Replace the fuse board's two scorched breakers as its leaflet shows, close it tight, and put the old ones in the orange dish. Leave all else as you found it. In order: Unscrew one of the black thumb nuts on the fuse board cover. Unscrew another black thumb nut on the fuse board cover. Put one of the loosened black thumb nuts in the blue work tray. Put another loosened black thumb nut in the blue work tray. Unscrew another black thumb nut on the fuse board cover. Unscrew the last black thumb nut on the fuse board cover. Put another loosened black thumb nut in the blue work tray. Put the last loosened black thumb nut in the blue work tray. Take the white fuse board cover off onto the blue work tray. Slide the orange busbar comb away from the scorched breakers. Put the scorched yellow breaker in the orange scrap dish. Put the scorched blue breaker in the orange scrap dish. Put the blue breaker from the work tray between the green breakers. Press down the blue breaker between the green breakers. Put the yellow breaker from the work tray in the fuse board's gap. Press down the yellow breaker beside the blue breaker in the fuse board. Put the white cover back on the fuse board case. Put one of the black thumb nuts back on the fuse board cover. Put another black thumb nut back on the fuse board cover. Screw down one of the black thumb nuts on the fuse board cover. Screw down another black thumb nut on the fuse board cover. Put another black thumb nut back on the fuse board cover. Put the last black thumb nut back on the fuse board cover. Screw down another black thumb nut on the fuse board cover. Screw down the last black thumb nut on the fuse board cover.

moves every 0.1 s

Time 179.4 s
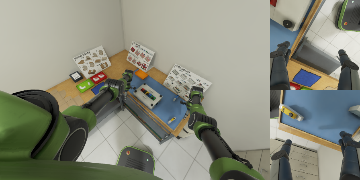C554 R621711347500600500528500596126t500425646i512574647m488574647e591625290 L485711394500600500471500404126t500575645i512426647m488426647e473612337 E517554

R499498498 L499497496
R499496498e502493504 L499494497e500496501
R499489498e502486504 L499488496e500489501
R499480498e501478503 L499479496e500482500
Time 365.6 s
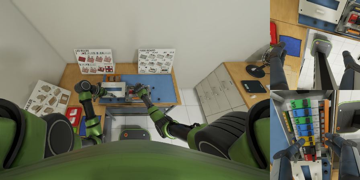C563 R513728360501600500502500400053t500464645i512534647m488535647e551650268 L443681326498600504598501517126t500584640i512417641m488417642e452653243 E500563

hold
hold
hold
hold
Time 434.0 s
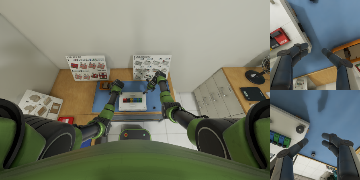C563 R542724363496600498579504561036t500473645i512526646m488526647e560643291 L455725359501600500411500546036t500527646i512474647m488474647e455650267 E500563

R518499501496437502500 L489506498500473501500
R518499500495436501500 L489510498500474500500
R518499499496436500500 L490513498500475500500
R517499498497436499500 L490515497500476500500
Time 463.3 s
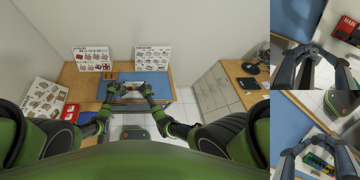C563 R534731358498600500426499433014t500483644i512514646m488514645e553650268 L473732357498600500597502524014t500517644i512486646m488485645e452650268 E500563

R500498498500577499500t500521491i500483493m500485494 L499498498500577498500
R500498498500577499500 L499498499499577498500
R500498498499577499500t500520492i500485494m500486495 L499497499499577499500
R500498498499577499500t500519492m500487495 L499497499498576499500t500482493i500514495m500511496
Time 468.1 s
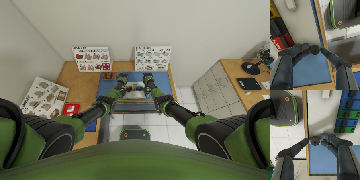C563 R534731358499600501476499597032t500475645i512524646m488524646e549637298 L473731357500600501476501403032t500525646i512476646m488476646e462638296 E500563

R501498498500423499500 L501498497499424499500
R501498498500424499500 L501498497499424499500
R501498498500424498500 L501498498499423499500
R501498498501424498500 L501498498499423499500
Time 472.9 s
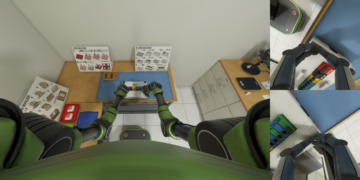C563 R534731358501600498580498441017t500481644i512515647m488515646e559651267 L473731357500600498457502590016t500518645i512485646m488484646e456651264 E500563

R499499500502553501500t500498500i500502500m500502500 L500499500502554500500t500502500i500498500m500498500
R498499500502534500500t500498500i500503500m500503500 L500499500502534499500t500502500i500496500m500497500
Rt500497500i500504500m500505500 Lt500503500i500496500m500496500
Rt500496500i500507500m500507500 Lt500505500i500494500m500495500
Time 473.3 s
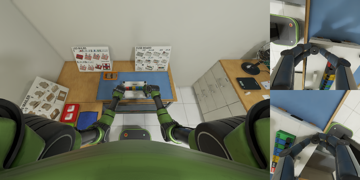C563 R533731359500600499553500415024t500478645i512519647m488519646e558652263 L473731358500600500494500600024t500521645i512481646m488480646e454652260 E500563

Rt500497501i500507500 L499500499500502500500t500504500i500495500
Rt500498501i500504500 Li500496500
Ri500501500 Lm500498500
Rt500499500
R501499498500491500500 L500499498500490500500
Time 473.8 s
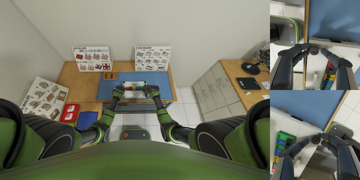C563 R533731359500600500552500415032t500475645i512524647m488524646e558652262 L473731358500600500495500600031t500525645i512476646m488477646e454652259 E500563

R501499498500473500500 L500499499500473500500
R501498499500456500500 L500499499501456500500
R501498499501441500500 L500498500501441501500
R500499499501432501500 L500498501501432501500
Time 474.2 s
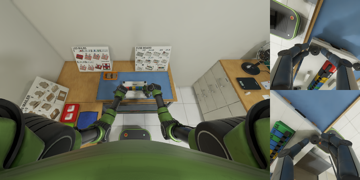C563 R534731358501600499579498439032t500475645i512524647m488524646e559651266 L473731357501600499459501591031t500525645i512476646m488476646e455651262 E500563

R499498500501427501500 L500498501501427501500
R499498500500425501500 L499498501501425501500
R499498500500424501500 L499498500501424502500
R499498499499424501500 L498498499500424502500
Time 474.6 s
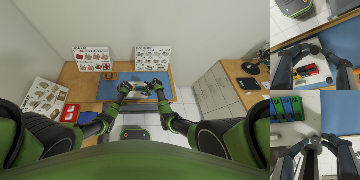C563 R534731358501600501599498513032t500475645i512524647m488524646e558648278 L473731357502600500407501536031t500525645i512476646m488476646e460648273 E500563

R499498498498424501500 L499498499499424501500
R499498497498424500500 L499498498499423501500
R500498497498424500500 L499497498499423500500
R500498497499424499500 L499497497498424500500
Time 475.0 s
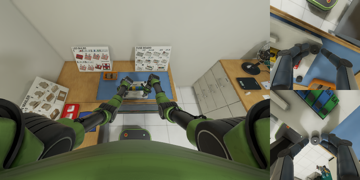C563 R534731358500600502559499581032t500475645i512524647m488524646e555641292 L473731357501600502410501456031t500525645i512476646m488476646e464642287 E500563

R500498497499424499500 L499498497498424500500
R500498497499424498500 L500498497498424499500
R501498497499423498500 L500498497499424499500
R501498498499423498500 L500498497499424499500
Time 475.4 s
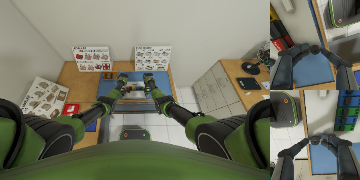C563 R534731358499600502481498598032t500475645i512524647m488524646e549637298 L473731357500600502470501405031t500525645i512476646m488476646e462638296 E500563

R501498498499423498500 L501498497499424499500
R501498498499424498500 L501498497499423499500
R501498498500424498500 L501498498499423499500
R501498499500424498500 L501498498500423498500
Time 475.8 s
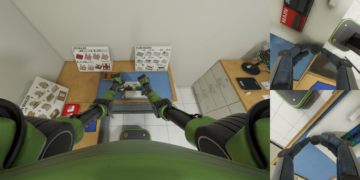C563 R534731358499600500416499554032t500475645i512524647m488524646e546640291 L473731357499600501549501413031t500525645i512476646m488476646e456640292 E500563

R501499499501424499500 L501499499500424498500
R501499499501424499500 L502499499500424498500
R501499499501423499500 L501499499500424499500
R501499500501423499500 L501499499501423499500
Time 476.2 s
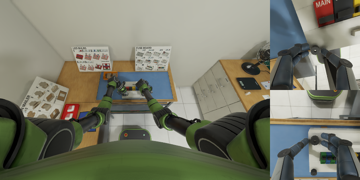C563 R534731358499600499403498476032t500475645i512524647m488524646e549647278 L473731357499600499597501476031t500525645i512476646m488476646e453647280 E500563

R501499500502423499500 L501498499501423499500
R500499500502424499500t500504500i500495500m500497500 L501498500502424499500t500497500i500504500m500503500
R500499500502428500500t500505500m500496500 L501499500502427499500i500505500
R500499501502432500500i500495500m500496500 L501500501502431500500t500496501m500504501
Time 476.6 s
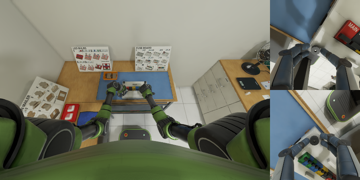C563 R534731358500600498451498413027t500477645i512521647m488522646e554651266 L473731357499600498584502554027t500523645i512479646m488478646e452651266 E500563

R500499502503446501500t500499500i500495500m500496500 L502499502503446500500t500496501i500505500m500503501
R500499502503466501500t500499500m500496500 L502499502503466500500t500501500m500504500
Rt500506498i500496498m500497499 Lt500496498i500503499m500503499
Rt500520493i500488495m500488496 Lt500484494i500511496m500512496
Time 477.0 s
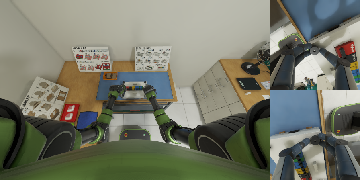C563 R534731359500600499495500400021t500478645i512516646m488517646e557652262 L473731358500600499551501586021t500521645i512483646m488482646e452652260 E500563

Rt500530485i500479490m500480491 Lt500475489i500518493m500518493
Rt500529484i500477489m500478490 Lt500476489i500520492m500519493
Rt500526486i500478490m500480491 Lt500484493i500515494m500514495
R500498498500512500500t500524488i500479491m500481492 L500498498500512500500t500486494i500513495m500512495
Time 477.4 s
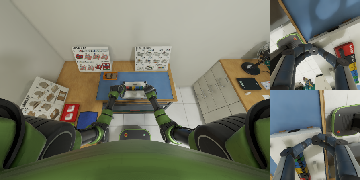C563 R534732359500600500497500400014t500484643i512515645m488515645e557652261 L473731358500600500550500587014t500516644i512485646m488484646e453652260 E500563

R500498497500530500500 L500498498500530500500t500487495i500512496m500511496
R500497497500548500500m500482492 L500498497500548500500t500488495i500511496m500510496
R501497497501562500500t500523489i500480492m500483493 L500498498500562499500t500486494i500512495m500511496
R501497498501570499500 L500498498500570499500t500484494i500513495m500512496
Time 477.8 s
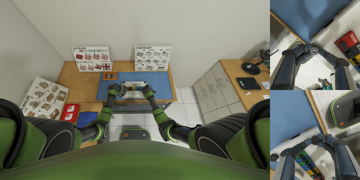C563 R534732358499600499459499409014t500483644i512514645m488514645e555651264 L473731357499600499579502561015t500517644i512485646m488485645e452651263 E500563

R501497498501575499500t500523489i500482492m500485493 L500498498500575498500t500482492i500514494m500513495
R500497498501577499500t500522490i500483493m500485494 L499498498500576498500
R500498498501577498500t500521491i500484493 L499497498500577498500
R500497499500577498500t500520491m500485494 L499497498499577499500i500513495m500512495
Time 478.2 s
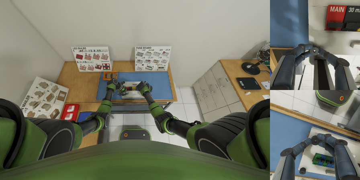C563 R534732358498600500406498466014t500483644i512514645m488515645e549648275 L473732357499600501599501486014t500517644i512485646m488485645e452648277 E500563

R500497499499577499500i500485494 L499497498499577499500
R500497499499577499500t500519492m500486494 L498497498498577499500
R500497499499577499500i500486494 L498497499498577500500
R500497499499577499500 L498497499498576500500
